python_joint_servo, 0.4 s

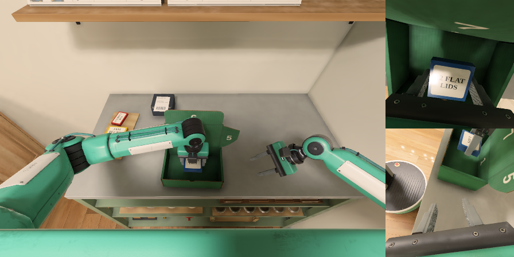R joints 6 61 -28 119 88 -62 93, 426 -246 986, 6 65 -76, 89 32 34, 50. L joints 54 19 -81 103 56 -93 77, 464 -4 944, 0 0 -100, -5 -100 0, 74. Torso joints 809. Base. Head 0 52. Camera 130 -2 1593, 62 0 -79, 0 -100 0
right.servo_j([0.110, 1.065, -0.481, 2.075, 1.528, -1.075, 1.626])
right.gripper.move(0.050)
left.servo_j([0.937, 0.328, -1.420, 1.794, 0.970, -1.625, 1.351])
left.gripper.move(0.074)
torso.move(0.809)
base.move(0.000, 0.000, 0.000)
head.move(-0.001, 0.901)

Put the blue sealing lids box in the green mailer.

left.servo_j([0.866, 0.313, -1.483, 1.672, 0.889, -1.499, 1.303])
left.gripper.move(0.071)
